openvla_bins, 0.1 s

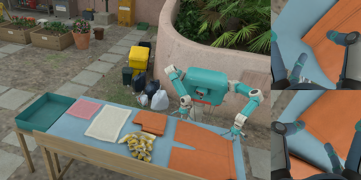R 424 258 1914, -5 83 55, -29 52 -80, 52, tips 0 -33 123, 95 0 110, 0 33 123, -96 0 108. L 804 401 1719, -5 84 55, -29 51 -81, 53, tips 0 33 123, 94 0 110, 0 -33 123, -92 0 112. Base. Camera 2095, 5 -84 -54

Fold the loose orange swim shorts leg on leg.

127 130 130 128 128 128 107 128 128 128 128 128 128 128 128 128 128 128 128 127 131 130 128 128 128 107 128 128 128 128 128 128 128 128 128 128 128 128 128 128 128
